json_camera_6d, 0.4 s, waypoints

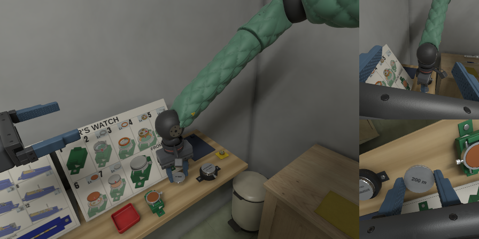R -5 194 673, 11 86 50, -90 30 -31, 46. L -241 2 396, 73 -36 59, 68 48 -55, 110. Camera 588, -11 -86 -51
{"right": {"position": [-0.005, 0.194, 0.673], "rotation": [0.420, 0.417, -0.806, -0.900, 0.303, -0.312], "gripper": 0.046}, "left": {"position": [-0.241, 0.002, 0.396], "rotation": [0.085, -0.801, -0.592, 0.680, 0.481, -0.553], "gripper": 0.110}}

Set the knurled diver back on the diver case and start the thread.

{"right": {"position": [-0.074, 0.225, 0.649], "rotation": [0.647, 0.328, -0.688, -0.756, 0.400, -0.519], "gripper": 0.035}, "left": {"position": [-0.241, 0.002, 0.395], "rotation": [0.086, -0.801, -0.592, 0.680, 0.482, -0.553], "gripper": 0.110}}
